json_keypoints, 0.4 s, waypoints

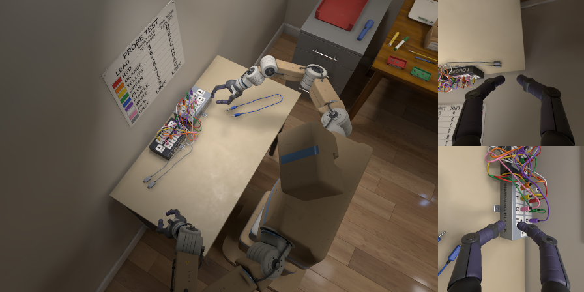R 568 -285 113, 61 44 -66, 74 -3 67, 20, tips 0 -19 146, 0 18 147. L 426 318 165, 67 -12 -73, 17 98 -1, 20, tips 0 18 146, 0 -18 147. Base. Camera 83 431 1389, 24 -36 -90, -85 -53 -2
{"right": {"points": [495.0, -338.2, 192.0, 553.0, -284.3, 99.5, 583.1, -285.4, 126.6], "thumb": [0.0, -18.7, 146.1], "index": [0.0, 18.3, 146.6]}, "left": {"points": [345.8, 333.0, 253.0, 430.0, 338.0, 165.2, 423.0, 298.6, 165.5], "thumb": [0.0, 18.3, 145.7], "index": [0.0, -18.3, 146.9]}, "base": [0.0, 0.0, 0.000]}

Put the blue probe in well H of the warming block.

{"right": {"points": [454.8, -413.4, 199.6, 491.8, -340.1, 109.8, 527.0, -357.9, 118.9], "thumb": [0.0, -19.3, 146.8], "index": [0.0, 19.0, 147.3]}, "left": {"points": [345.8, 332.8, 253.1, 429.9, 337.2, 165.4, 423.1, 299.0, 165.6], "thumb": [0.0, 16.9, 145.6], "index": [0.0, -18.2, 146.9]}, "base": [-0.2, 0.0, 0.000]}
